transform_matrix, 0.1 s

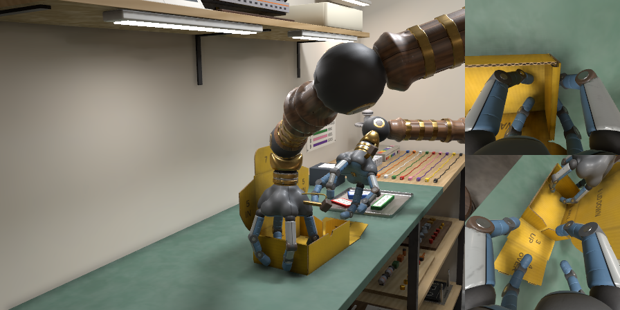R 679 -114 89, 16 72 -67, 97 -22 -1, 128, tips 0 -73 179, 50 0 179, 0 75 179, -48 0 179. L 714 171 23, 1 8 -100, -63 78 6, 59, tips 0 40 179, 39 1 179, 0 -39 179, -40 0 179. Base. Camera 202 1202 472, 52 -84 -17, -85 -53 -3
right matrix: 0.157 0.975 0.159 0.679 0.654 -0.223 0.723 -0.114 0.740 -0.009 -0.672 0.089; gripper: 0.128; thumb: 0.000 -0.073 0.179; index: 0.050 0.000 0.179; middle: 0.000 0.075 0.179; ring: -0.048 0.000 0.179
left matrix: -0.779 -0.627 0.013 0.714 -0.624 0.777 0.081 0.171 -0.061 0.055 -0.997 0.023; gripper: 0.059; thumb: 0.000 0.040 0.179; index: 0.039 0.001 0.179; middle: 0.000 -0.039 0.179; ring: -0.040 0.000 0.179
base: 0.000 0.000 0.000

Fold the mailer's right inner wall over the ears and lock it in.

right matrix: 0.309 0.936 0.168 0.676 0.713 -0.345 0.610 -0.140 0.629 -0.069 -0.774 0.086; gripper: 0.107; thumb: 0.000 -0.060 0.179; middle: 0.000 0.063 0.179; ring: -0.049 0.000 0.179
left matrix: -0.777 -0.629 0.015 0.714 -0.625 0.775 0.090 0.171 -0.068 0.060 -0.996 0.018; gripper: 0.063; thumb: 0.000 0.039 0.179; index: 0.043 -0.004 0.181; middle: 0.002 -0.043 0.181
